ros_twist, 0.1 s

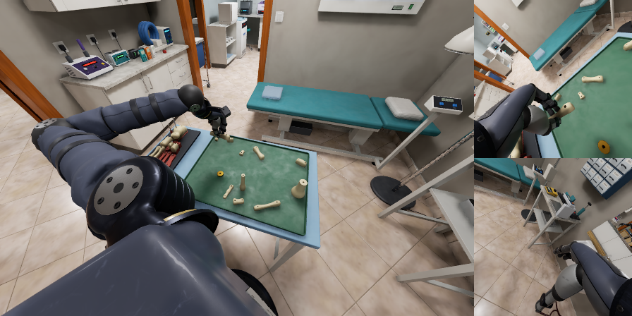R 383 -492 285, 0 0 -100, 99 -17 0, 96, tips 15 -12 123, 21 106 124, 4 106 125, -13 107 122, -28 104 102. L 371 503 180, 0 0 -100, -91 -42 0, 7, tips 15 -34 125, 24 -57 126, 6 -56 126, -9 -40 60, -20 -39 56. Base. Head 51 48. Camera 100 61 590, 43 52 -74, 77 -63 0

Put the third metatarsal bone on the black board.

right_twist: {linear: {x: 0.003, y: 0.003, z: 0.001}, angular: {x: 0.00, y: 0.00, z: 0.00}}
right_gripper: {position: 0.096}
right_thumb: {thumb_x: 0.000, thumb_y: 0.000, thumb_z: 0.000}
right_index: {index_x: 0.000, index_y: 0.000, index_z: 0.000}
right_middle: {middle_x: 0.000, middle_y: 0.000, middle_z: 0.000}
right_ring: {ring_x: 0.000, ring_y: 0.000, ring_z: 0.000}
right_little: {little_x: 0.000, little_y: 0.000, little_z: 0.000}
left_twist: {linear: {x: -0.131, y: 0.128, z: -0.017}, angular: {x: -0.02, y: 0.02, z: 1.06}}
left_gripper: {position: 0.000}
left_thumb: {thumb_x: 0.000, thumb_y: 0.000, thumb_z: 0.000}
left_index: {index_x: 0.000, index_y: 0.000, index_z: 0.000}
left_middle: {middle_x: 0.000, middle_y: 0.000, middle_z: 0.000}
left_ring: {ring_x: 0.000, ring_y: 0.000, ring_z: 0.000}
left_little: {little_x: 0.000, little_y: 0.000, little_z: 0.000}
cmd_vel: {linear: {x: 0.000, y: 0.000}, angular: {z: 0.00}}
head: {pan: 0.00, tilt: 0.00}
